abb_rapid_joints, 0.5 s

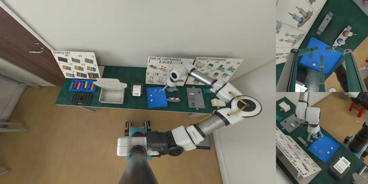R joints -30 125 33 107 -67 73 35, 492 -293 108, -1 -1 -100, -100 0 1, 30, tips 0 -22 200, 18 11 199, -18 10 200. Torso joints 244. Base. Camera 153 -10 941, 36 0 -93, -2 -100 -1
MoveAbsJ [-30.5,125.1,32.6,107.1,-67.3,73.2,34.6], vmax, fine, tool0;
g_MoveTo 29.7;
Set_thumb [0.0,-21.6,199.9];
Set_index [18.1,10.7,199.3];
Set_middle [-18.3,10.3,199.7];
Set_torso [243.8];
Set_base [0.0,0.0,0.0];

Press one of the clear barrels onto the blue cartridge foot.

MoveAbsJ [-38.7,131.1,35.2,104.6,-67.2,66.5,37.9], vmax, fine, tool0;
Set_index [18.2,10.6,199.2];
Set_middle [-18.4,10.3,199.7];
Set_base [0.1,-0.1,0.0];
